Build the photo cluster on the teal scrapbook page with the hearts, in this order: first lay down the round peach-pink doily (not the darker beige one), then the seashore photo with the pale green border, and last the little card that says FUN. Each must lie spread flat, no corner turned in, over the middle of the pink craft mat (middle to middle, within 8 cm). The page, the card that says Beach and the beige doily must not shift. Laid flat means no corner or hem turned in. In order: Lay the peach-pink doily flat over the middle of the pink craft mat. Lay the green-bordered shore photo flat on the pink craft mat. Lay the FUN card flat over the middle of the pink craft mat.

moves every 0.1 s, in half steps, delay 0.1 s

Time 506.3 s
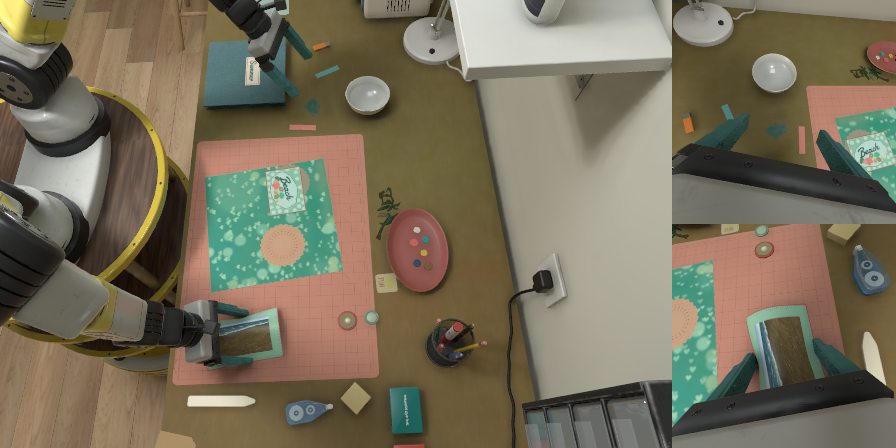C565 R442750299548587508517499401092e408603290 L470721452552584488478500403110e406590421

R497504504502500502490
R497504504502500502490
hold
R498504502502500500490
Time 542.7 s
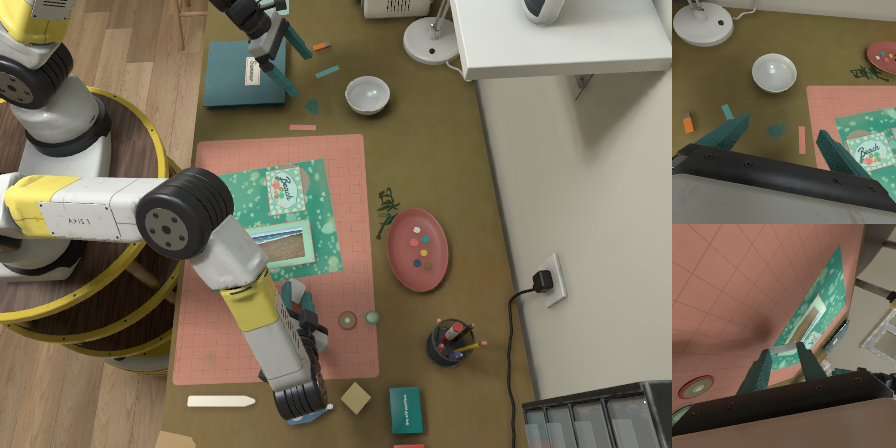C565 R469740322488558580429438534042e441642322 L470721452552584488478500403110e406590421

R498498502488562585500e501502496
R498498502488562585500e501504496
R498498500488562585500e503512506
R498500500488560585500e501506496
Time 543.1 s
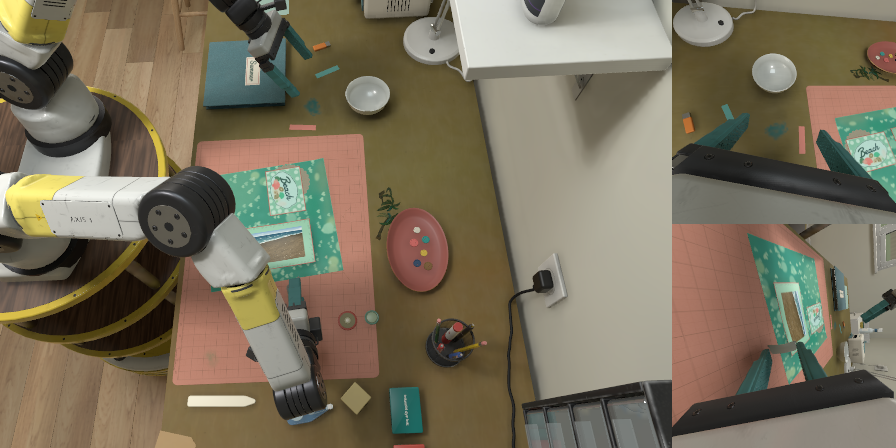C565 R469740322488558581502419559042e441642323 L470721452552584488478500403110e406590421

R498500500490562585500e499502492
R498498500488562585500e502508502
R498498502489558581500e501502496
R498498502489554575500e499500492
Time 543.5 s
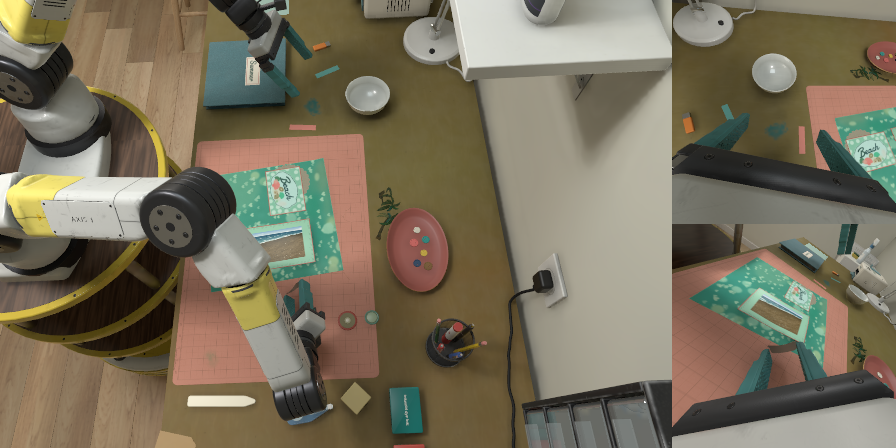C565 R469740322488558581574451546042e441643323 L470721452552584488478500403110e406590421

R498498500491546563500e502506500
R498498500493534548500e503510505
R498498500496520526500
hold
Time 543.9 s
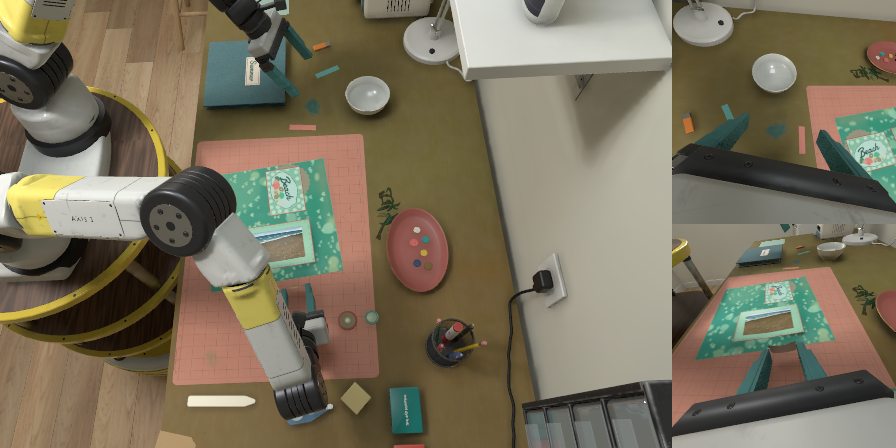C565 R469740322488558581599499516042e441643323 L470721452552584488478500403110e406590421

R498498502500500500500
hold
hold
hold
R494500517502500500500
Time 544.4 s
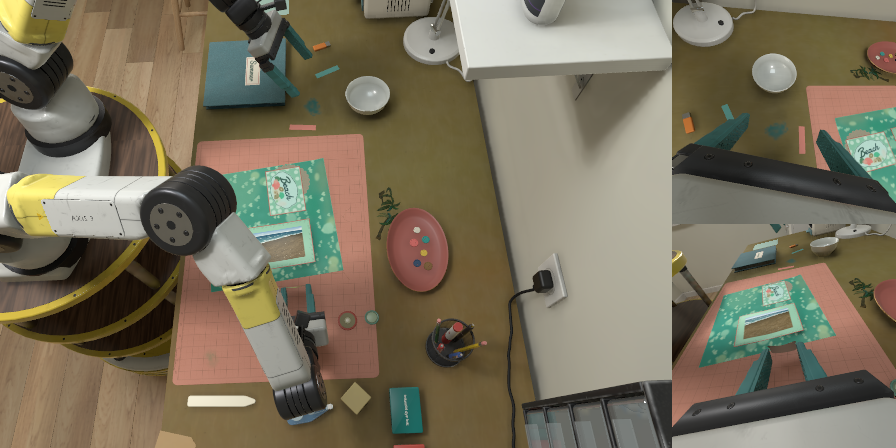C565 R469740322488558581599500515042e441643323 L470721452552584488478500403110e406590421

R489500537504498501500
R484498556508498501500
R481500566512500502500e502500531
R478502572512500502500e503504533
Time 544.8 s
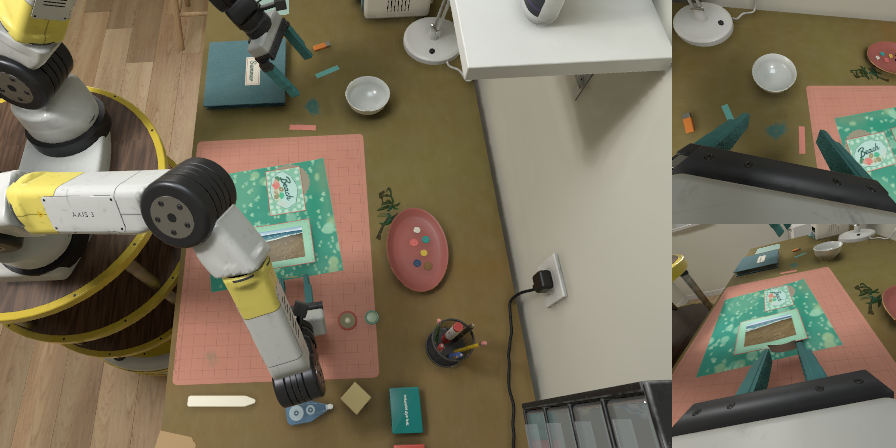C565 R467740331487554583599500515042e442642329 L470721452552584488478500403110e406590421

R478504572512500502500e502504531
R481506566512500502500e503508523
R482510556512500502500e504512517
R486512542510500501500e505516511
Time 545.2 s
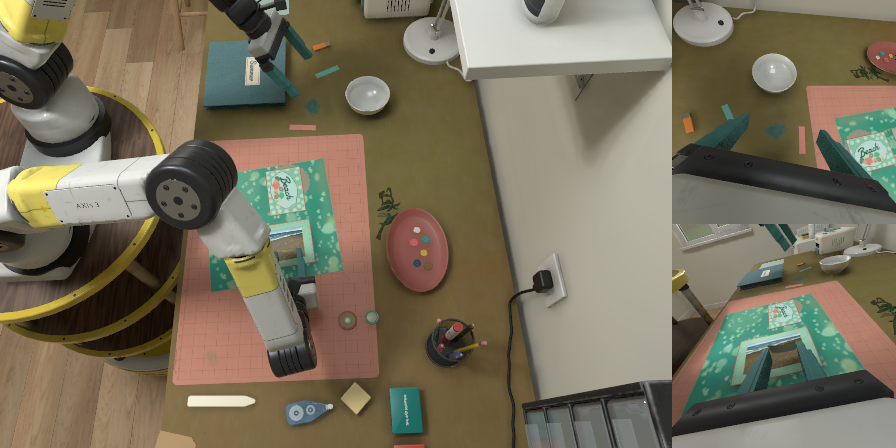C565 R463741345487547587599500515042e442642333 L470721452552584488478500403110e406590421

R490512529506500501500e505518507
R494514517
R495516507
R498514502
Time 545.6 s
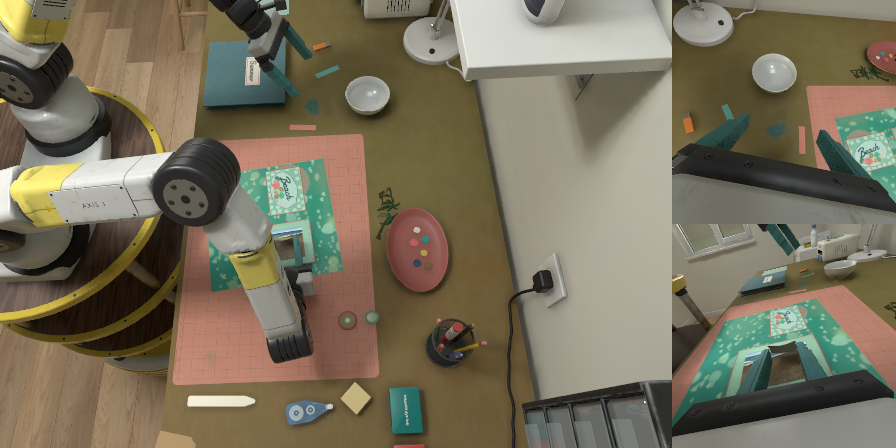C565 R461745352486543589599500515042e443645335 L470721452552584488478500403110e406590421

R500510498
R498506498
R498504500
hold
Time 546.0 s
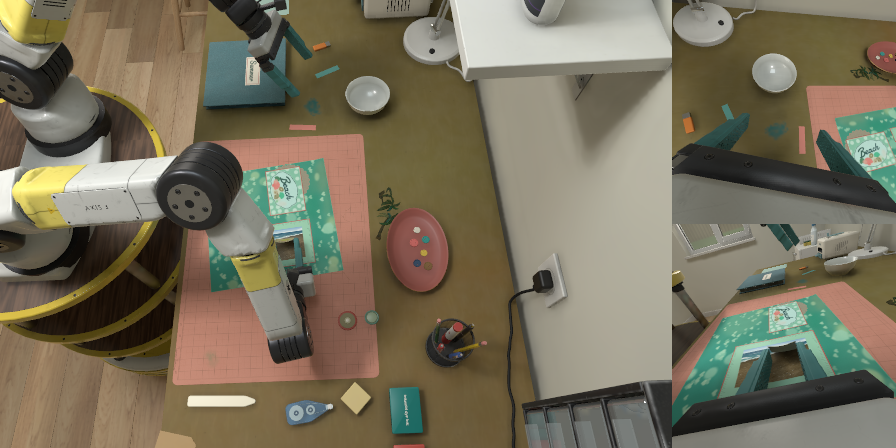C565 R461747352486543589599500515042e443647335 L470721452552584488478500403110e406590421

R498500500502500500530
hold
hold
hold
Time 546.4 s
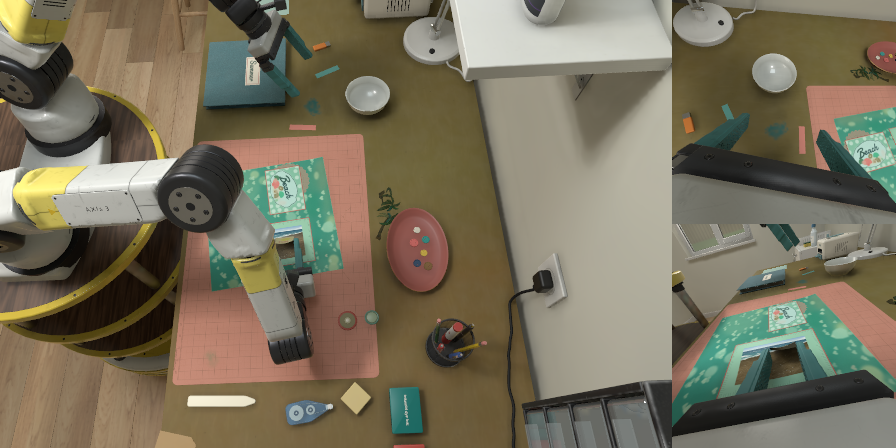C565 R461748352486542590599500515042e443647334 L470721452552584488478500403110e406590421

hold
hold
hold
hold
